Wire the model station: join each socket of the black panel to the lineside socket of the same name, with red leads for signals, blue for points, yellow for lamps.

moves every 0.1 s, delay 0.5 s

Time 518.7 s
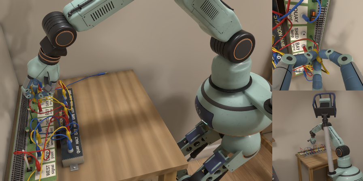C534 R422619416453588506413452513006t500490645i510505646m490505646e526533444

R505519493
R503521497t500504498i481495489
R501521499
R500520499
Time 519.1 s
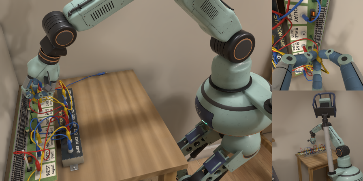C534 R422619415453588506413453513006t500490645i510505646m490505646e526533444

R500517500
R500513502
R498507505
R497502507
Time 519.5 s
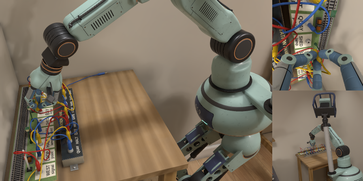C534 R424627413455589507412455513006t500490645i510505646m490505646e524536442

R497500507i480494488
R497499505
R498499503
hold
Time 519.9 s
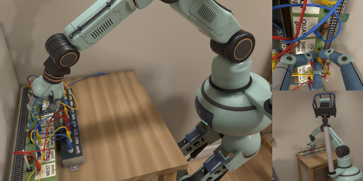C534 R423634413455589506412455513006t500490645i510505646m490505646e522539441

hold
Rm521495488
hold
R500502500499500499500
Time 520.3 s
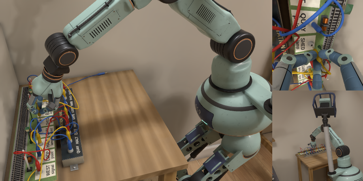C534 R422634416455589506412455513006t500490645i510505646m490505646e521539442

R499504500498500498500
R499504500i480495488
R500504500
R500503501
R499502502t500509495i483491490m517491490
R499502501
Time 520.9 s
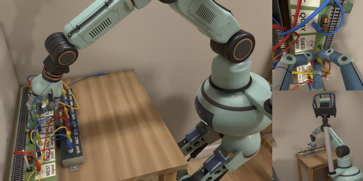C534 R422634416456589506412455513006t500490645i510505646m490505646e521539442

R499502501
R500502500
R500503500
hold
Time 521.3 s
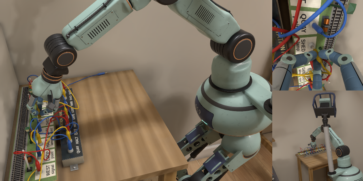C534 R422636416457590505411456513006t500490645i510505646m490505646e520540443

hold
hold
R500502500
R500504500
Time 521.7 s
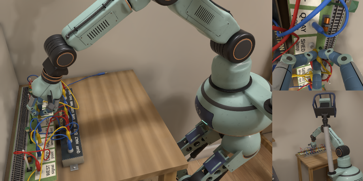C534 R422637416457590505411456513005t500490645i510504646m489504646e520540443

R500505500
R500505500
R500504500
hold
hold
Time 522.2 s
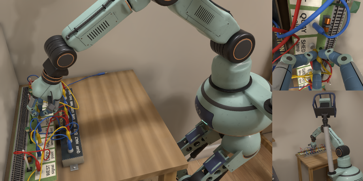C534 R422637416457590505411456513005t500490645i510504646m489504646e520541443

R500501500m517492490
R500500500500500498500t500505497i488495493m512495493
R499497501499500492500t500498500i497500498m503500498
R497494501499500486500t500494502i503504500m497504500
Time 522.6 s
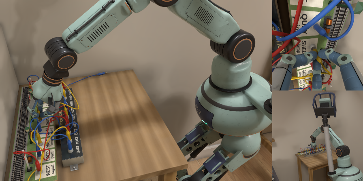C534 R422638416456590505411456513005t500491645i510504646m489504646e519541442

R496492500498500483500t500493502i504504500m496504500
R497491499497500483500t500494502i503505501m497505501
R497493500497500483500t500498501i502502501m498502501
R497494501498500483500
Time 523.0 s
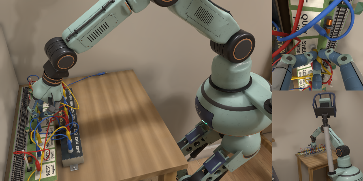C534 R422638416457590505411457513005t500490645i510504646m489504646e519541442

R499497500499499489500
hold
hold
R500500501
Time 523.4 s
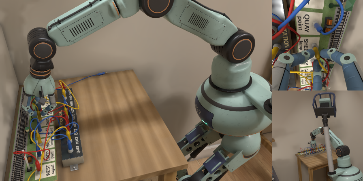C534 R421636416476597503404476514014t500485646i513507646m487507646e513551443

hold
hold
Rt500506500i495497500m505497500
hold
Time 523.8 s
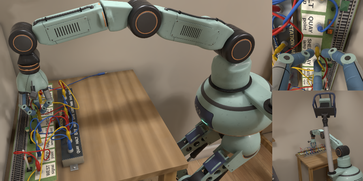C534 R421634416495600500401495514018t500484647i515509647m485509647e506565443

Rt500506499i495497499m505497499
Rt500505497i493496496m507496496
Rt500513493i484490490m517490490
Rt500504498i495497497m505497497
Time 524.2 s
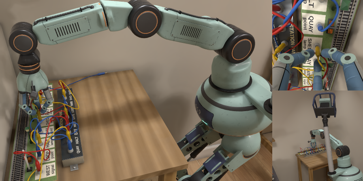C534 R421634416495600500401495514017t500484647i515509647m485509647e506565443

Rt500503499i495497498m505497498
hold
R500502500
R500505500
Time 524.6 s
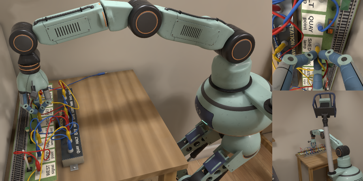C534 R421634416495600500401495514002t500491645i508505645m492505645e506565443

R500508500
R500511500
R500512500
R500512500
R500514500
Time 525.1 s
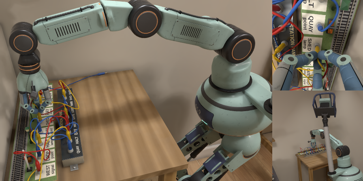C534 R421634416495600500401495514001t500492645i508504646m493504645e506565443

R500516500t500504498m505497497
R500517500t500505498i493496497m506496497
Ri491495496m508495496
Rt500506497i490494494m509494495
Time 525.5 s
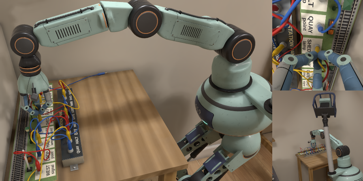C534 R421636416495600500401495514001t500492645i508504645m493504645e506565443

Rt500507497i489494494m510494495
Rt500508496i488493493m511493493
R500510500t500506497i489494494m510494495
R500504500t500501499i495497497m504497498
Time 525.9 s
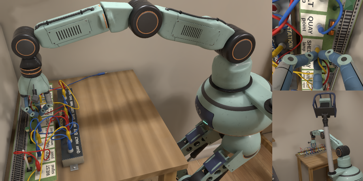C534 R421637416494600500401494514002t500492645i509505646m492505645e506565443

R500497500t500494501i502501500m497501501
R500491500t500492502i505503501m495503501
R500488500t500493502i505503501m494503501
Ri504502501m496503501
Rt500499501i501501501m498501501
hold
Rt500501500
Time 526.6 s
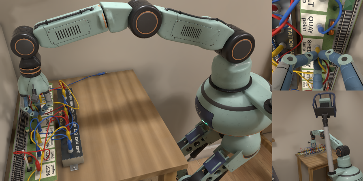C534 R421637416495600500401495514003t500492645i509505646m492505645e506565443

Rt500482500i501501500m499501500
hold
hold
Rt500494499
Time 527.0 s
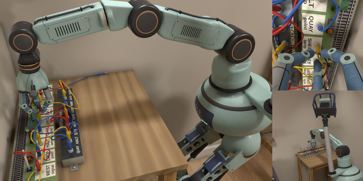C534 R421633416495600500401495514016t500484647i514508647m486508647e506565443

hold
hold
hold
hold
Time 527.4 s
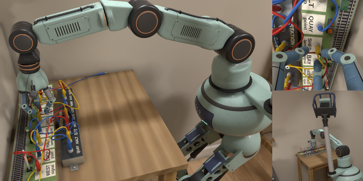C534 R421633416495600500401495514027t500469647i514509647m485509647e506565443

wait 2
R499484500
R499468503
R504462514500499499500
R510466527501496497500
R516478538502492494500
R520490545504489491500
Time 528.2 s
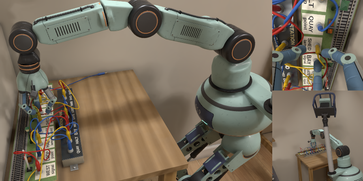C534 R421633416495600501401495514030t500466647i515509647m485509647e506565443

R521497547505487489500
R522500547505486489500
R523501548505486490500
R523501548506487491500
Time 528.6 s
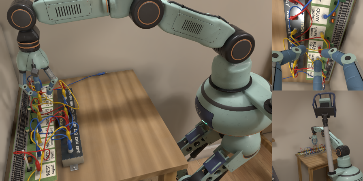C534 R423618424498600501400498509030t500466647i515509647m485509647e508558446

R522502547507487491500
R522505546508486491500
R522509547509486491500
R521513545509487492500
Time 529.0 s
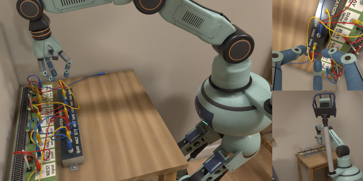C534 R432616443510599508401511492030t500466647i515509647m485509647e510550454

R520518544509487492500
R519522542509486493500
R519526541510486494500
R519526539510487495500
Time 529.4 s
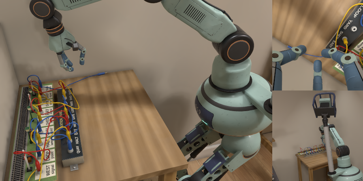C534 R442617464520596520407525474030t500466647i515509647m485509647e514543460

R518526538509487495500
R517525536509488496500
R514521529508490497500
R511515522506492498500
